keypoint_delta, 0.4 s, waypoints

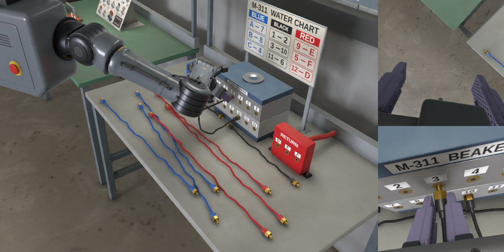R 149 845 1344, 58 72 38, 54 0 -84, 17. L -655 455 1771, 0 100 0, 90 0 -44, 94. Base. Camera 1771, -1 59 80, 100 1 0

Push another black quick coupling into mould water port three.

R513497508513497487494497516 L500500500 B500500500
